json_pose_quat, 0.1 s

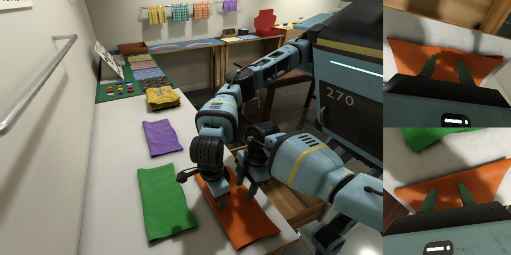R 562 0 818, -16 0 -99, 0 -100 0, 51. L 467 1 817, 15 0 -99, 0 100 0, 51. Base. Camera 739 343 1349, -25 -79 -56, -94 33 -5
{"right": {"position": [0.562, 0.000, 0.818], "rotation": [0.000, -0.997, -0.002, 0.081], "gripper": 0.051}, "left": {"position": [0.467, 0.001, 0.817], "rotation": [0.075, 0.001, 0.997, 0.001], "gripper": 0.051}, "base": [0.000, 0.000, 0.000]}

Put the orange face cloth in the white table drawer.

{"right": {"position": [0.562, 0.000, 0.815], "rotation": [0.001, -0.997, -0.001, 0.080]}, "left": {"position": [0.467, 0.001, 0.814], "rotation": [0.075, -0.001, 0.997, 0.001]}}
